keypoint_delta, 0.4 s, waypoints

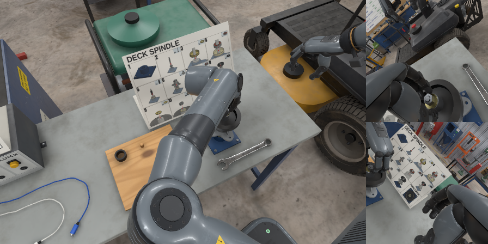R 365 537 514, 0 100 1, -73 -1 69, 44, tips 17 17 123, 26 77 125, 6 77 125, -13 40 67. L 127 637 436, -3 100 -2, -79 -3 -61, 28, tips 17 -25 124, 26 -69 124, 6 -69 124, -13 -40 67. Base. Camera 822, -1 85 52, 100 1 0

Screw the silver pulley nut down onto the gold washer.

R500500500497500504504500498t500500500i500499500m500500500r500500500 L498498499525500493482498515t500501500i500501501r500500500 B500500500
